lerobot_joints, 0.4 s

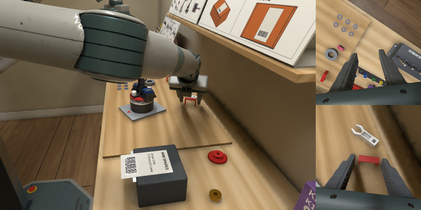R joints 83 18 -106 78 -84 31 -13, 732 71 39, 24 59 -77, 93 -38 0, 59. L joints 124 75 -120 127 98 -87 93, 443 413 206, 0 0 -100, -69 72 0, 47. Torso joints 698. Camera 522 -689 433, 9 88 -47, 99 -10 0
{"right_j1.pos": 83.1, "right_j2.pos": 18.4, "right_j3.pos": -106.2, "right_j4.pos": 77.8, "right_j5.pos": -84.0, "right_j6.pos": 31.2, "right_j7.pos": -12.8, "right_grip.pos": 46, "left_j1.pos": 123.8, "left_j2.pos": 74.8, "left_j3.pos": -119.7, "left_j4.pos": 126.6, "left_j5.pos": 98.4, "left_j6.pos": -87.5, "left_j7.pos": 93.4, "left_grip.pos": 37, "t1.pos": 697.6}

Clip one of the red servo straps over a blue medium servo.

{"right_j1.pos": 82.3, "right_j2.pos": 17.5, "right_j3.pos": -106.1, "right_j4.pos": 76.4, "right_j5.pos": -84.1, "right_j6.pos": 30.8, "right_j7.pos": -13.2, "right_grip.pos": 46, "left_j1.pos": 123.8, "left_j2.pos": 74.8, "left_j3.pos": -119.7, "left_j4.pos": 126.7, "left_j5.pos": 98.4, "left_j6.pos": -87.5, "left_j7.pos": 93.5, "left_grip.pos": 37, "t1.pos": 697.6}
